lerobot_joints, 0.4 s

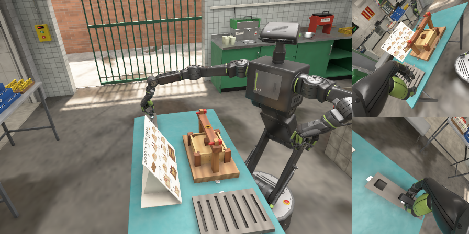R joints 75 57 -72 39 76 -70 12, 536 -589 131, -29 16 -94, 82 -47 -33, 17, tips 15 30 124, 24 62 126, 7 63 125, -10 40 62, -21 40 56. L joints 81 85 -62 100 118 -81 -43, 403 380 310, 1 0 -100, -50 87 0, 19, tips 15 -30 125, 24 -64 126, 6 -64 125, -10 -41 66, -22 -39 59. Torso joints 453. Base. Camera 1234 694 903, -50 -71 -49, -80 60 -6
{"right_j1.pos": 75.0, "right_j2.pos": 56.5, "right_j3.pos": -71.7, "right_j4.pos": 39.4, "right_j5.pos": 76.4, "right_j6.pos": -70.1, "right_j7.pos": 12.3, "right_grip.pos": 18, "right_thumb_x.pos": 15.0, "right_thumb_y.pos": 30.5, "right_thumb_z.pos": 124.4, "right_index_x.pos": 23.5, "right_index_y.pos": 62.2, "right_index_z.pos": 125.9, "right_middle_x.pos": 6.8, "right_middle_y.pos": 63.0, "right_middle_z.pos": 125.1, "right_ring_x.pos": -9.6, "right_ring_y.pos": 40.3, "right_ring_z.pos": 62.2, "right_little_x.pos": -20.8, "right_little_y.pos": 39.6, "right_little_z.pos": 56.2, "left_j1.pos": 80.9, "left_j2.pos": 84.9, "left_j3.pos": -62.5, "left_j4.pos": 100.2, "left_j5.pos": 117.8, "left_j6.pos": -80.5, "left_j7.pos": -42.7, "left_grip.pos": 20, "left_thumb_x.pos": 14.7, "left_thumb_y.pos": -29.6, "left_thumb_z.pos": 124.6, "left_index_x.pos": 24.1, "left_index_y.pos": -63.6, "left_index_z.pos": 125.8, "left_middle_x.pos": 6.1, "left_middle_y.pos": -63.9, "left_middle_z.pos": 125.4, "left_ring_x.pos": -9.7, "left_ring_y.pos": -40.6, "left_ring_z.pos": 66.3, "left_little_x.pos": -21.5, "left_little_y.pos": -39.1, "left_little_z.pos": 59.4, "t1.pos": 453.2, "forward.pos": 0.0, "left.pos": 0.0, "turn_left.pos": 0.0}

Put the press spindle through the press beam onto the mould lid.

{"right_j1.pos": 80.4, "right_j2.pos": 57.9, "right_j3.pos": -70.9, "right_j4.pos": 42.3, "right_j5.pos": 74.2, "right_j6.pos": -76.8, "right_j7.pos": 12.3, "right_grip.pos": 3, "right_thumb_x.pos": 17.2, "right_thumb_y.pos": 49.0, "right_thumb_z.pos": 119.0, "right_index_x.pos": 21.9, "right_index_y.pos": 51.0, "right_index_z.pos": 122.6, "right_middle_x.pos": 6.2, "right_middle_y.pos": 55.9, "right_middle_z.pos": 122.6, "right_ring_x.pos": -9.6, "right_ring_y.pos": 40.3, "right_ring_z.pos": 58.3, "right_little_x.pos": -20.9, "right_little_y.pos": 39.9, "right_little_z.pos": 53.3, "left_j1.pos": 80.9, "left_j2.pos": 85.0, "left_j3.pos": -62.5, "left_j4.pos": 100.3, "left_j5.pos": 117.9, "left_j6.pos": -80.5, "left_j7.pos": -42.7, "left_grip.pos": 20, "left_thumb_x.pos": 14.9, "left_thumb_y.pos": -29.1, "left_thumb_z.pos": 124.6, "left_index_x.pos": 24.1, "left_index_y.pos": -63.5, "left_index_z.pos": 125.8, "left_middle_x.pos": 6.3, "left_middle_y.pos": -64.5, "left_middle_z.pos": 125.4, "left_ring_x.pos": -9.8, "left_ring_y.pos": -40.6, "left_ring_z.pos": 66.4, "left_little_x.pos": -21.1, "left_little_y.pos": -39.0, "left_little_z.pos": 58.9, "t1.pos": 453.2, "forward.pos": 0.0, "left.pos": 0.0, "turn_left.pos": 0.0}
